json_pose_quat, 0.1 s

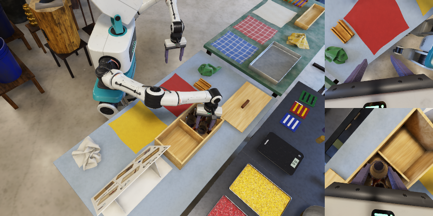R 595 -348 118, -1 -14 -99, -100 6 0, 65. L 387 121 164, 0 -1 -100, -94 -34 0, 88. Base. Camera 374 -951 1211, -2 54 -84, 100 9 4
{"right": {"position": [0.595, -0.348, 0.118], "rotation": [0.051, 0.682, -0.728, 0.047], "gripper": 0.065}, "left": {"position": [0.387, 0.121, 0.164], "rotation": [0.003, 0.820, -0.573, 0.001], "gripper": 0.088}, "base": [0.000, 0.000, 0.000]}

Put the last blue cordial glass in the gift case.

{"right": {"position": [0.595, -0.348, 0.113], "gripper": 0.061}, "left": {"position": [0.387, 0.122, 0.164]}}
